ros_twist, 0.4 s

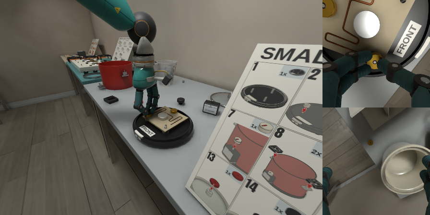R 440 -375 299, 0 0 -100, 71 71 0, 126, tips 0 -75 146, 12 74 147, -12 74 147. L 449 305 58, 0 -1 -100, -99 -15 0, 7, tips 0 10 142, 12 -14 145, -12 -15 145. Base. Head 36 29. Camera 181 53 273, 71 51 -48, 59 -81 0

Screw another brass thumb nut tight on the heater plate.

right_twist: {linear: {x: 0.000, y: 0.000, z: 0.000}, angular: {x: 0.00, y: 0.00, z: 0.00}}
right_gripper: {position: 0.126}
right_thumb: {thumb_x: 0.000, thumb_y: 0.000, thumb_z: 0.000}
right_index: {index_x: 0.000, index_y: 0.000, index_z: 0.000}
right_middle: {middle_x: 0.000, middle_y: 0.000, middle_z: 0.000}
left_twist: {linear: {x: 0.001, y: 0.006, z: 0.000}, angular: {x: 0.00, y: -0.01, z: -1.50}}
left_gripper: {position: 0.000}
left_thumb: {thumb_x: 0.000, thumb_y: -0.005, thumb_z: 0.000}
left_index: {index_x: 0.000, index_y: 0.003, index_z: 0.000}
left_middle: {middle_x: 0.000, middle_y: 0.005, middle_z: 0.000}
cmd_vel: {linear: {x: 0.000, y: 0.000}, angular: {z: 0.000}}
head: {pan: 0.00, tilt: 0.00}
